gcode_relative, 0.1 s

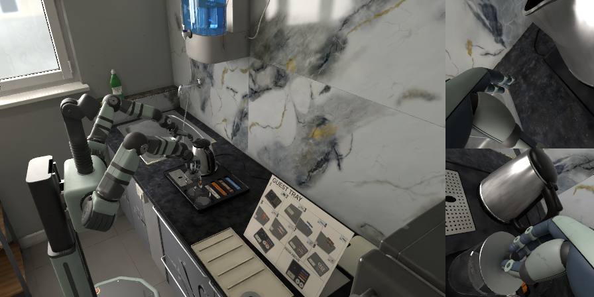R 518 93 969, 1 0 -100, 75 66 0, 11, tips 13 27 104, 18 50 105, 3 51 105, -10 46 103. L 561 408 941, 0 0 -100, -96 -28 0, 81, tips 12 19 99, 17 -97 101, 3 -98 100, -11 -99 97. Base. Camera 162 -1299 1928, 30 81 -50, 93 -36 -3

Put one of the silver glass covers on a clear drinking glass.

T1 G91 G1 X0.0 Y0.5 Z-3.5 A0.0 B0.0 C0.0 S0.0
T2 G91 G1 X0.0 Y0.0 Z0.0 A0.0 B0.0 C0.0 S80.1
